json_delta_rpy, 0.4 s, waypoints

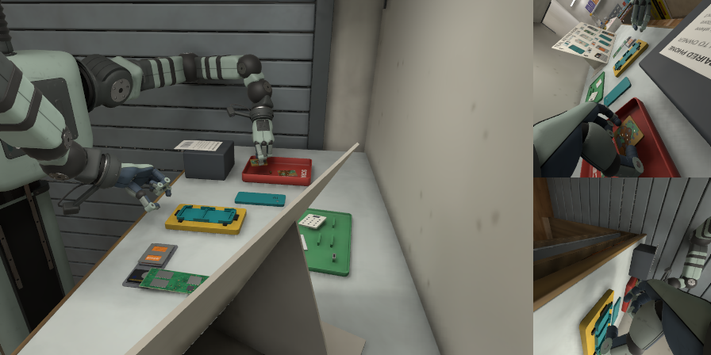R 334 86 44, 74 21 -64, -28 96 -1, 28, tips 13 11 90, 13 67 92, 5 37 62, -8 34 55. L 401 391 32, 1 0 -100, -53 85 -1, 24, tips 14 -14 91, 14 -63 92, 5 -38 53, -9 -36 47. Base. Camera 773 -390 376, -37 83 -41, 91 41 1

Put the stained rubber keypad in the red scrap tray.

{"right": {"position": {"x": 0.2, "y": 0.2, "z": -0.2}, "rotation": {"roll": -0.3, "pitch": 0.5, "yaw": 0.1}, "grip": 0.36, "thumb": {"thumb_x": -0.3, "thumb_y": -0.5, "thumb_z": 0.8}, "index": {"index_x": 0.0, "index_y": 0.1, "index_z": 0.0}, "middle": {"middle_x": 0.0, "middle_y": -0.2, "middle_z": -0.4}, "ring": {"ring_x": 0.0, "ring_y": 0.0, "ring_z": 0.1}}, "left": {"position": {"x": 0.0, "y": 0.0, "z": -2.0}, "rotation": {"roll": 0.2, "pitch": 0.0, "yaw": -0.8}, "grip": 0.10, "thumb": {"thumb_x": -0.6, "thumb_y": -7.1, "thumb_z": -1.0}, "index": {"index_x": 1.0, "index_y": 6.9, "index_z": -2.0}, "middle": {"middle_x": 0.0, "middle_y": -0.1, "middle_z": 0.0}, "ring": {"ring_x": 0.0, "ring_y": 0.9, "ring_z": -0.1}}, "base": {"forward": -0.2, "left": -0.1, "turn_left": 0.0}}
